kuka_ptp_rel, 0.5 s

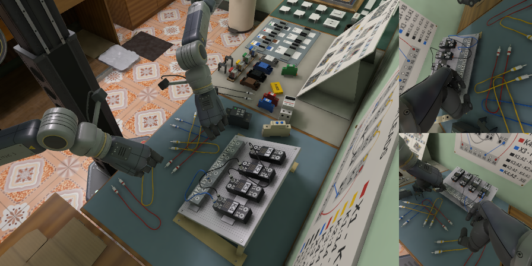R joints 77 49 -101 122 46 -61 37, 398 -110 130, -9 34 -93, 97 26 0, 10, tips 18 30 106, 18 65 108, 6 44 74, -10 41 66, -22 39 60. L joints 51 59 -105 106 31 -55 19, 469 96 68, 18 17 -97, -70 72 0, 6, tips 18 -32 107, 18 -62 108, 7 -43 74, -10 -40 66, -21 -39 60. Torso joints 613. Base. Camera 746 -315 734, -37 46 -80, 82 58 -5

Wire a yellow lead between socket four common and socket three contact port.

R: PTP_REL {A1 -0.09, A2 -0.01, A3 0.05, A4 -0.12, A5 0.02, A6 0.04, A7 -0.03}
R: GRIP(9.4)
L: PTP_REL {A1 0.31, A2 -2.58, A3 -1.98, A4 -2.57, A5 -2.86, A6 2.38, A7 -0.11}
L: GRIP(6.4)
